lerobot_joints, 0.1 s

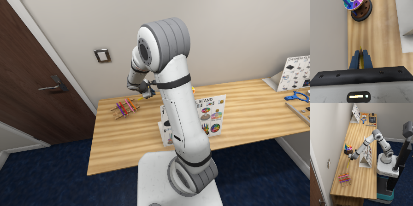R joints -29 29 117 -60 45 -16, 554 116 202, 39 -48 -78, -92 -15 -36, 10. Torso joints 559. Base. Camera -1 145 784, 62 -4 -78, -7 -100 0
{"j1.pos": -28.9, "j2.pos": 28.8, "j3.pos": 116.9, "j4.pos": -59.8, "j5.pos": 45.0, "j6.pos": -15.9, "grip.pos": 9, "t1.pos": 559.4, "forward.pos": 0.0, "left.pos": 0.0, "turn_left.pos": 0.0}

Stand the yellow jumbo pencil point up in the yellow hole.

{"j1.pos": -24.1, "j2.pos": 27.2, "j3.pos": 119.4, "j4.pos": -70.4, "j5.pos": 46.6, "j6.pos": -21.5, "grip.pos": 0, "t1.pos": 559.4, "forward.pos": 0.1, "left.pos": 0.0, "turn_left.pos": 0.0}
